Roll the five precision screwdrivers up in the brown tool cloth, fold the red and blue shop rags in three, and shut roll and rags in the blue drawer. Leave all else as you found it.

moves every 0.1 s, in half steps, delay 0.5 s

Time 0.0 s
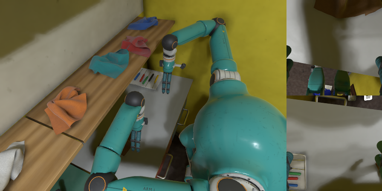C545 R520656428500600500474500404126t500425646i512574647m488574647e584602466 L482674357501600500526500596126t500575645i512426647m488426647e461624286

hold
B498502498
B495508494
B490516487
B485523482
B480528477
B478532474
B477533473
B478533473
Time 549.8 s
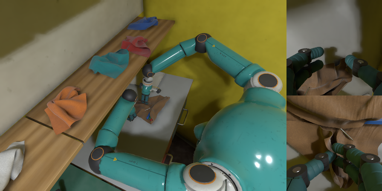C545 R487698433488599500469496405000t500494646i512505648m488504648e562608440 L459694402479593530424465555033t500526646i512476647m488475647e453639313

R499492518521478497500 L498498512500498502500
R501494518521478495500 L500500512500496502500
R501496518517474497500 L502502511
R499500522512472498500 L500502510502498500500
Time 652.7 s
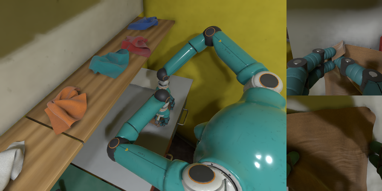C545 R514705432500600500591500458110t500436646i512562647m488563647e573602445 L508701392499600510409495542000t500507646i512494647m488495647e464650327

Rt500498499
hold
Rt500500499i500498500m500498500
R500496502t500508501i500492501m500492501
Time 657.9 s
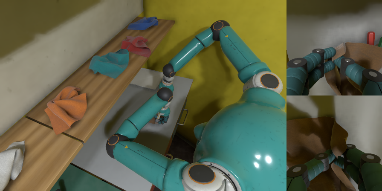C545 R516698434488599504590513458000t500494647i512505648m488505648e581597446 L506696393488598515410483541000t500507646i512494647m488495647e463647329

R469476515512500526500 L470478513512500526500
R465472517512500528500 L467476515512500524500
R463476516512500526500 L463480516511500522500e501464504
R458484520511500522500 L459484518509500520500e500456502
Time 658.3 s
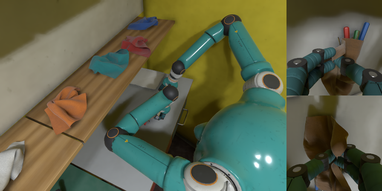C545 R515689435467594510585535461000t500494647i512505648m488505648e592591447 L500688396469592523416462539000t500507646i512494648m488495647e463640332

R454488523509500520500 L454486521507500519500e498464500
R504510501497500493500 L495508505499500496500
hold
L500516498497500495500
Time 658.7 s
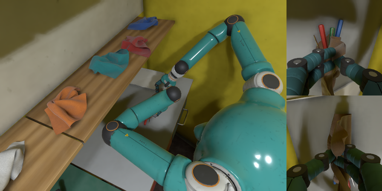C545 R507683439448584518576555465000t500494647i512505648m488506648e596592448 L493683399453583531424444535000t500507646i512494648m488495647e463632333

R493508505
hold
L491500505500500500500
hold
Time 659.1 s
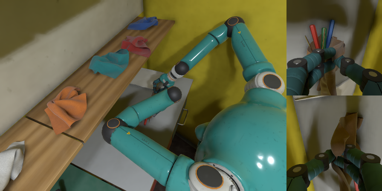C545 R506681439444581520574559467000t500494647i512505648m488506648e596595448 L491681400450580533427440533000t500507646i512494648m488495647e463628333

hold
L491506505
hold
hold
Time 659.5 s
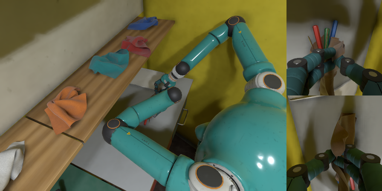C545 R506682439445581520574558466000t500494647i512505648m488506648e596594448 L492682399451581532426441534000t500507646i512494648m488495647e463628333

hold
hold
L493506505e501530496
Le503558494
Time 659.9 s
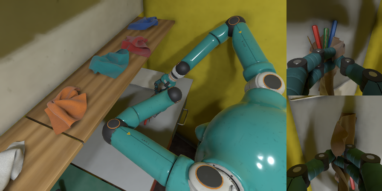C545 R506682439445581520574558466000t500494647i512505648m488506648e596594448 L492682399450580532427441534000t500507646i512494648m488495647e463628333

L491504505500500500500
hold
L491502505
hold
hold
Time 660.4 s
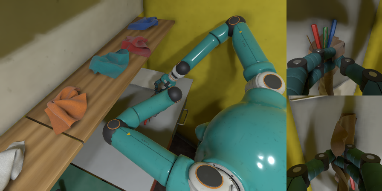C545 R506682439445581520574558466000t500494647i512505648m488506648e596594448 L492682399450580532427441534000t500507646i512494648m488495647e463629333

hold
L491506505501502496500
R491508507 L489508504503504494500
R489510506 L483510503505504493500
R486510502 L478514500508506489500
R486504498 L486504498500500498500 B500500500
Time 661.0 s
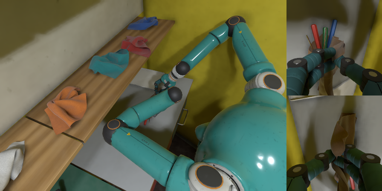C545 R506682439445581520574558466000t500494647i512505648m488506648e596594448 L492681399450580533427440533000t500507646i512494648m488495647e463629333

hold
R488502500 L484506499
hold
hold
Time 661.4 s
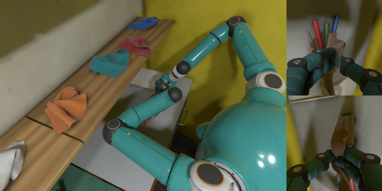C545 R507682440445581520574558466000t500494647i512505648m488506648e597594448 L494682401453580536427441535000t500507646i512494648m488495647e462630332

hold
R485504504 L480508501 B499500500
R481504507 L475506504 B496500500
R476504510 L470506507 B492500500
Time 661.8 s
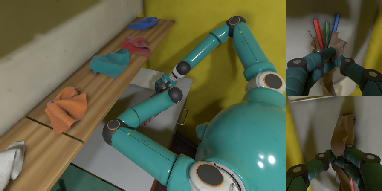C545 R507682440445581520574558466000t500494647i512505648m488506648e597594449 L494681401453580537427441535000t500507646i512494648m488495647e462629332

R474500512 L470504511 B489500500
R478496513 L479500515 B487500500
R485498516 L487496516 B486500499
R487502516 L487500516 B487499499
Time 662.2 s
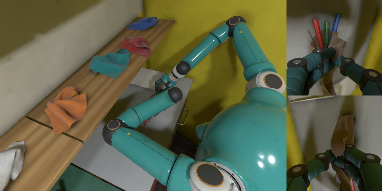C545 R507682440445581520574558466000t500494647i512505648m488506648e597594448 L494681401453580537427441535000t500507646i512494648m488495647e462629332

R486504512 L484502514 B490499500
R486504510 L486504510 B493500500
hold
hold
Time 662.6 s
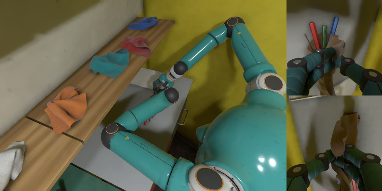C545 R504682440446582520574558466000t500494647i512505648m488506648e597594445 L491682401453581536426442534000t500507646i512494648m488495647e464630329

hold
hold
hold
hold
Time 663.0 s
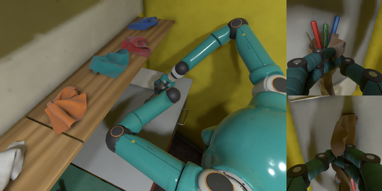C545 R505682440445581520574558466000t500494647i512505648m488506648e599594442 L492682401453581536426442535000t500507646i512494648m488495647e468629326

R500500500 L500500500
hold
hold
Le503532496
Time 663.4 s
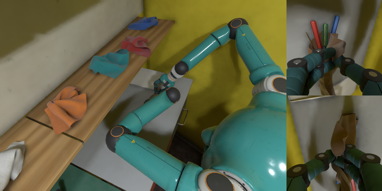C545 R505683440446582520574558466000t500494647i512505648m488506648e598594442 L492682401453581536426442535000t500507646i512494648m488495647e468629326

Le505562495
Le509574495
Le513572496
Le519568495
Le517552497
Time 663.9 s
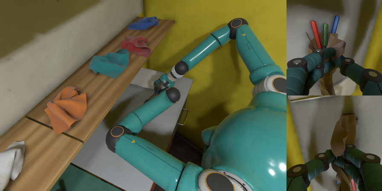C545 R505682440446581520574558466000t500494647i512505648m488506648e599594442 L492682401453581536426442535000t500507646i512494648m488495647e468629326

hold
hold
hold
hold
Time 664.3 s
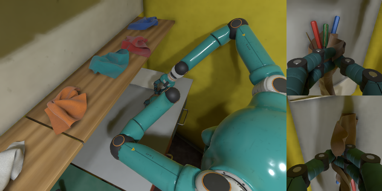C545 R505683440446582520574558466000t500494647i512505648m488506648e599594442 L492682401454581536426442535000t500507646i512494648m488495647e470643325

R498500500 L498500500
R489502504502500502500 L488502502502502500500e489488492
R476502510501500504500 L474504508506502501500e480474485
R463504516501500504500 L462506512510504504500e474468476
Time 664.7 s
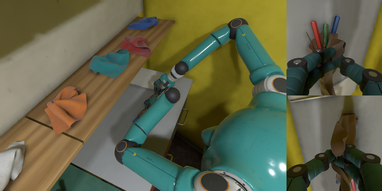C545 R505682440446582520574558466000t500494647i512505648m488506648e598594442 L492682401453581536426442535000t500507646i512494648m488495647e472650324

R452504519503500507500 L451506515512506504500e471470469
R450508520503500509500 L447506516512508502500e473484465
R450506522503500509500 L447506518512506502500e479498466
R450506524 L450510518508504501500
R450512522502500502500 L452514521
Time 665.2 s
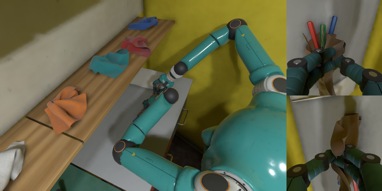C545 R503683441444581520573559466000t500494647i512505648m488506648e597595442 L489682402453580538427441534000t500507646i512494648m488495647e470647323

R450514522 L450514522
R452516523 L450516522
R456520523 L454520521
R456526521498500498500 L458526520498500498500
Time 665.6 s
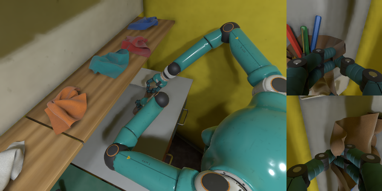C545 R492684446440577522570563468000t500494647i512505648m488506648e590598441 L478683405453575547430436532000t500507646i512494648m488495647e464643316

R458530520499500496500 L460532520499500496500
R461532518499500494500 L463532518499500494500
R469528515499500496500 L470528513499500496500
R478520511498500498500 L478518509498500498500
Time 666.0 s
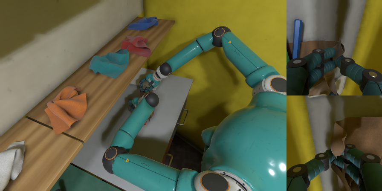C545 R482686450439577522570564468000t500494647i512505648m488506648e580601439 L468686410454574548430436532000t500507646i512494648m488495647e464644314

L491510505
R498502502
hold
L500500500
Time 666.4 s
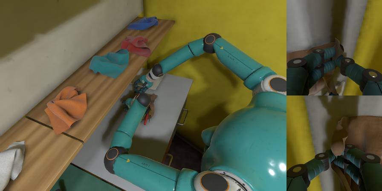C545 R473693454442579521572562467000t500494647i512505648m488506648e571608435 L459693414456576547428438532000t500507646i512494648m488495647e464646315

hold
R498502500
R493506503 L493504503
R487510506 L487510506
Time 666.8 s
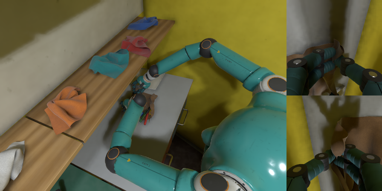C545 R470695456443580520572560467000t500494647i512505648m488506648e568612435 L456695415457577547428439533000t500507646i512494648m488495647e465647315

R480516511 L480516511
R473518514 L474518512
R471520514500502498500 L472520512498500498500
R471520514499502496500 L472520512499500496500
R476516510 L478516511
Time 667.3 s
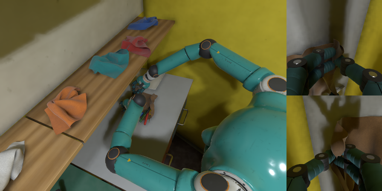C545 R469696456443579520572561467000t500494647i512505648m488506648e568613434 L455696416457577547428439533000t500507646i512494648m488495647e465647315

R485512508 L485512508498500498500
R493504503500500500500
hold
hold
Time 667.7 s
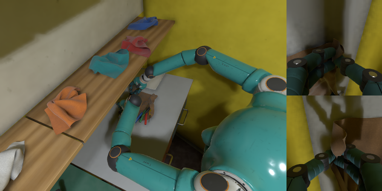C545 R464700459444580520573559466000t500494647i512505648m488506648e563621432 L450700418458578546427441533000t500507646i512494648m488495647e466648317

L498500500
hold
hold
Rt500503497i500499498m500498497 L502498500t500498498i500501498m500500499
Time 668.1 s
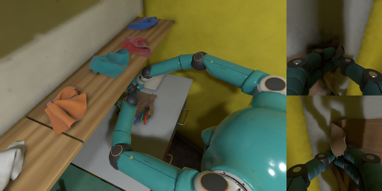C545 R461702460445581520574558466000t500494647i512505648m488506648e560627429 L447702419459579545426442534000t500507646i512494648m488495647e468648319

R500498500t500490499i500511499m500510499 L502496500t500510499i500490499m500489500
R500496500t500481499i500517499m500517499 Lt500518499i500482499m500482499
R502494500t500481500i500518500m500518500 L500496498t500518500i500482500m500483500
L502496498t500511500m500489500
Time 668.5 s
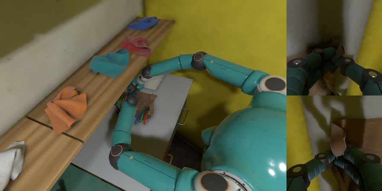C545 R461702460445581520574558466000t500494647i512505648m488506648e560627429 L447702419459579545426442534000t500507646i512494648m488495647e467648319

R502496498 L502494498
R502496498t500499500 Li500498500
L500496500m500499500
R502498500 L500496500
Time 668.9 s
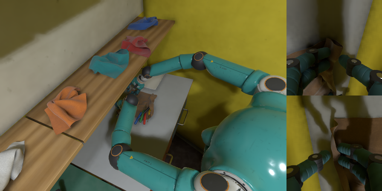C545 R461701460445581520574558466018t500481646i512517647m488516647e560626429 L447702419459579545426442534019t500519645i512483646m488483646e467648319

R502496500 L502496500
hold
L500498500
hold
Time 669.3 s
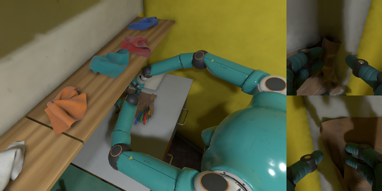C545 R461700460445581520574559466034t500474646i512525647m488525647e561625430 L448701419459579546426442534034t500526645i512475647m488476647e467648318

hold
R509488493e506476503 L509488495
R520474489500498498500e517456511 L520476491
R533458485e529440519 L529462486
R544464479497500495500e537440520 L537462482498502498500e485480490
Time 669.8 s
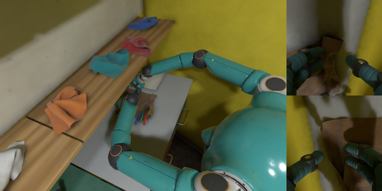C545 R462700460445581520574558466034t500474646i512525647m488525647e561624430 L448700419459579545426442534034t500526645i512475647m488475647e467647319

R552466476495500493500e540440518 L548466481497500493500e489480490
R561482473494500489500 L556484479496500487500e495490495
R565492472494500485500 L560494477494500485500
R565492474494500485500 L558494477492500487500
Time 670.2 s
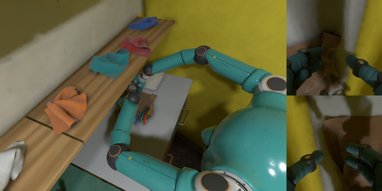C545 R464696458445581520574558467034t500474646i512525647m488525647e562620431 L450696418459579546426442534034t500526645i512475647m488475647e466646318

R565492472492500485500 L560492477492500487500
R565494472492500485500 L560492477492500485500
R563492472492498485500e534470505 L560492477492500485500
R563494474494498485500 L558494477494500485500
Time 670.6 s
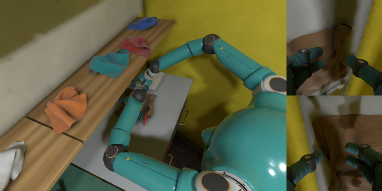C545 R476690453450585517577553464034t500474646i512525647m488525647e571608435 L461691414464582544423447535034t500526645i512475647m488475647e464643316

R563492474494500487500 L558492477494500485500
R565496474492500487500 L558496477492500487500
R550492480494500489500 L547494483494500489500
R533496485495500491500 L532496489497500491500
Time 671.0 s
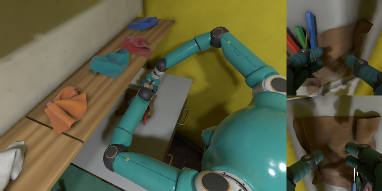C545 R490689447460590513582542462034t500474646i512525647m488525647e579601438 L474689409473588540418457538034t500526645i512475647m488475647e464643316

R516500490 L515498494499500496500
R505500497
hold
hold
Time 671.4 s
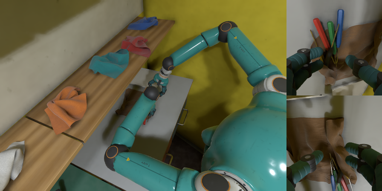C545 R504688442468594509586533461034t500474646i512525647m488525647e587596439 L487688404482592536414467539034t500526645i512475647m488475647e465643316

R496504501498500498500t500492500i500508500m500508500e488498496
R490510500499500494500t500484500i500516500m500516500
R484518501497500491500t500484500i500516500m500516500
R480520501495500491500
R481524503495500491500 L500502500
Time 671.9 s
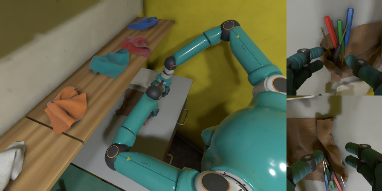C545 R507687440471595508587530460034t500474646i512525647m488525647e589594440 L490687403484592535413470539034t500526645i512475647m488475647e465643317

R481524503495500491500
R480524501496500489500
R480522501496500489500
R481524503496500489500
